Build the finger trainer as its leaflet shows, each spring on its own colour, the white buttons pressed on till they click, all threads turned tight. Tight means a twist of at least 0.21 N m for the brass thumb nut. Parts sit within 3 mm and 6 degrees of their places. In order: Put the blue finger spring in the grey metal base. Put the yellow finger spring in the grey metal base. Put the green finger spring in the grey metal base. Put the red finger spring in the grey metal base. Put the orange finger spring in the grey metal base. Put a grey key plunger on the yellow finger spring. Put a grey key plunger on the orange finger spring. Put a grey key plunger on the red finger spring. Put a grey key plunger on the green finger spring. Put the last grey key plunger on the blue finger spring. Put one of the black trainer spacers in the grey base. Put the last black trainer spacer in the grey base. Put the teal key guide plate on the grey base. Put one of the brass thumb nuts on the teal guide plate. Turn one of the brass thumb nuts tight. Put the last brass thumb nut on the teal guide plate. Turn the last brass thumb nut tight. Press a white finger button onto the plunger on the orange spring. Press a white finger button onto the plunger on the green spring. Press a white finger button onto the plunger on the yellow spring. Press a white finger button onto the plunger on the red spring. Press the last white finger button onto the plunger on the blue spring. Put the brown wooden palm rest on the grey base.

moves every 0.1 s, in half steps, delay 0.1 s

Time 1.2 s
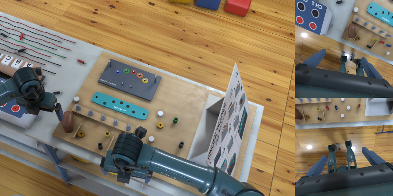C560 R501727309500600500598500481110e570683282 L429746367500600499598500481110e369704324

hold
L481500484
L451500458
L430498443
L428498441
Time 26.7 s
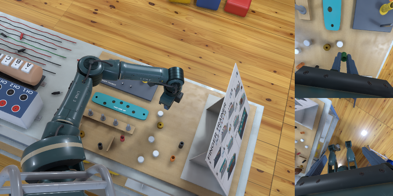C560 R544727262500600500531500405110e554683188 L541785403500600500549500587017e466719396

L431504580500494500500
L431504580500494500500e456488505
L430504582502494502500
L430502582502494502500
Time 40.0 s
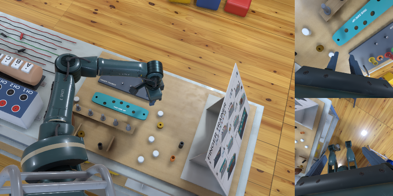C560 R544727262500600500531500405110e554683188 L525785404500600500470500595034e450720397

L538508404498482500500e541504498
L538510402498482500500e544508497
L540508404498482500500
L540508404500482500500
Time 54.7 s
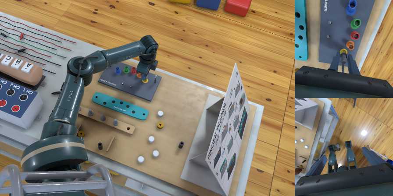C560 R544727262500600500531500405110e554683188 L519790441500600500537500593025e459722397

L497452493500500500508
L489432482
L477440461
L462476433
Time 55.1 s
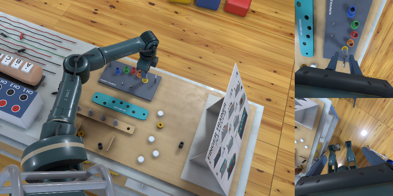C560 R544727262500600500531500405110e554683188 L518781439500600500538500593033e455719397

L454504415
L451514410
L451518409498500500500
L451518409
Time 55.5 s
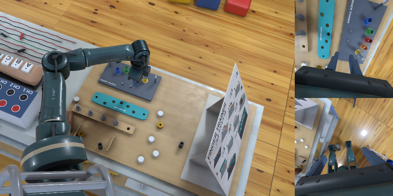C560 R544727262500600500531500405110e554683188 L509779422500600501538499593033e438716396

L451518409
L451518409
L451518410
L453516411e453488482
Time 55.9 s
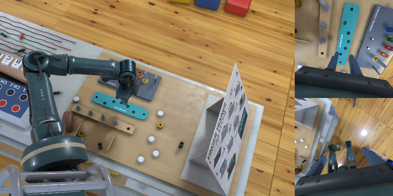C560 R544727262500600500531500405110e554683188 L498782403500600501538499593033e425712393

L460514425498500500500e462494484
L472510447
L484506470
hold
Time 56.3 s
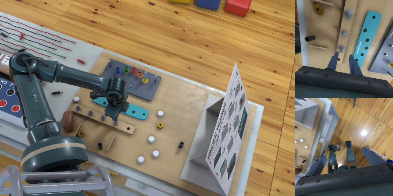C560 R544727262500600500531500405110e554683188 L490785387500600501538499593033e417710389

L498500498
L500500500
hold
L500512500
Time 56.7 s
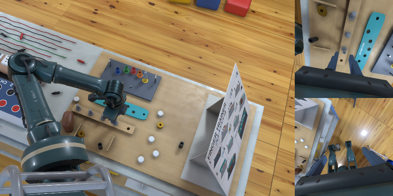C560 R544727262500600500531500405110e554683188 L489786385500600500537500593033e416710389

L500532502
L500544502498500500500
L498546500
L500536500
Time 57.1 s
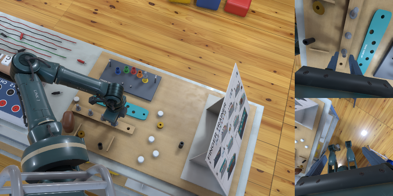C560 R544727262500600500531500405110e554683188 L489793385500600500537500593033e418710390

L500520500
L500508500
hold
hold
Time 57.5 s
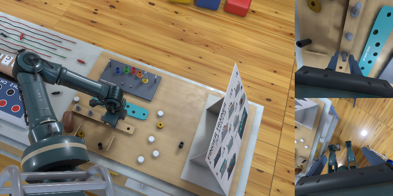C560 R544727262500600500531500405110e554683188 L489797386500600500537500593033e420711391

L500500500500500500467
hold
hold
hold
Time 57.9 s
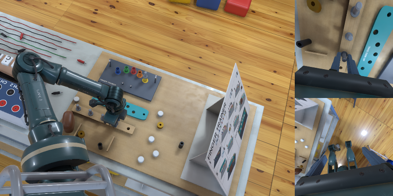C560 R544727262500600500531500405110e554683188 L489797386500600500537500593016e420711391

hold
hold
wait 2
L500484500
L501466504
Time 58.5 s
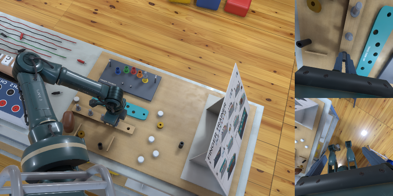C560 R544727262500600500531500405110e554683188 L489797386500600500537500593011e420711391

L509448524
L521442549
L528456573
L536476587502500500500
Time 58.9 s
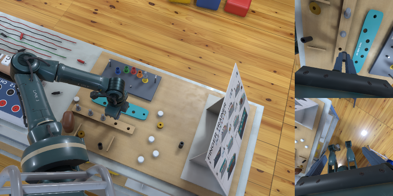C560 R544727262500600500531500405110e554683188 L491787391500600499537501593011e418710390

L538490595
L538496595
L536498595502500500500
L536498595
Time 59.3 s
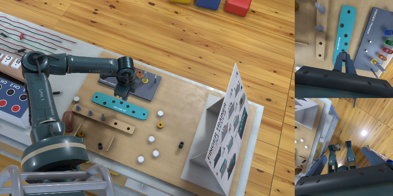C560 R544727262500600500531500405110e554683188 L499783411500600499538501593011e427713394

L538498595
L538498595e573514515
L538498595e580510510
L535498591
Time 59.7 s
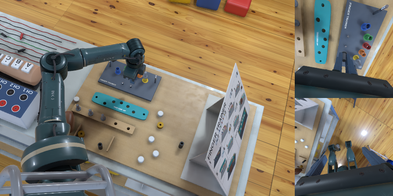C560 R544727262500600500531500405110e554683188 L507782431500600499538501593011e441717397

L525500568504500503500
L516500544
L508500522502500500500
hold
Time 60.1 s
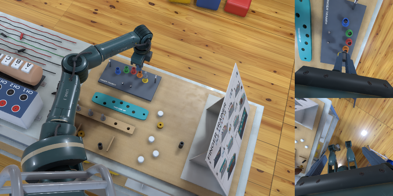C560 R544727262500600500531500405110e554683188 L513782446500600499538501593011e456719397

hold
hold
L500512500
L498520502
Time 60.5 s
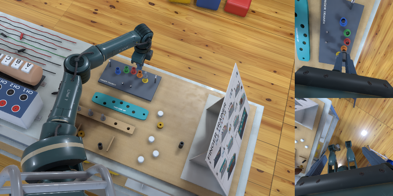C560 R544727262500600500531500405110e554683188 L513782447500600500537500593011e457719397

L498522500
L498520500
L500518500
L500518500
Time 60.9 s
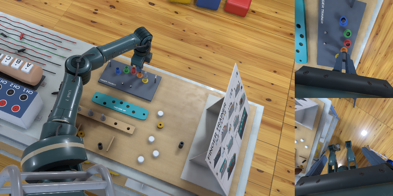C560 R544727262500600500531500405110e554683188 L513787447500600500537500593011e458721397

L500520500
L500522500
L500524500
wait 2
L500510500
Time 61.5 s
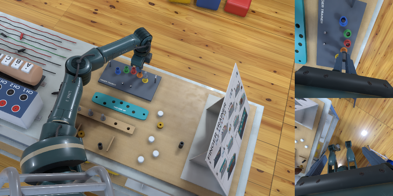C560 R544727261500600501531500405110e554683188 L513787447500600500537500593011e458721397

L500494500
L500478500
L500466500
L500476500
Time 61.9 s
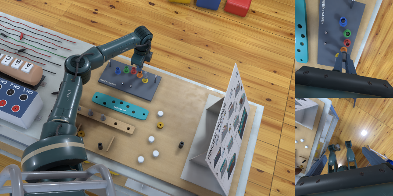C560 R544727262500600500531500405110e554683188 L513784447500600500537500593011e457720397

hold
L500500500
hold
L500500500
L502510498
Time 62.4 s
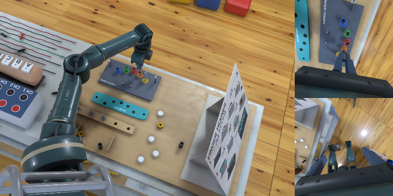C560 R544727262500600500531500405110e554683188 L513782447500600500538500593011e457719397

L504518499
L504520499
L502518498
L500518500
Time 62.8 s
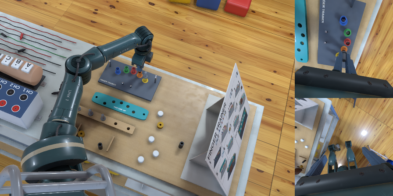C560 R544727262500600500531500405110e554683188 L513785447500600500538500593011e458720397

L498518502
L498516500
L500512500
hold
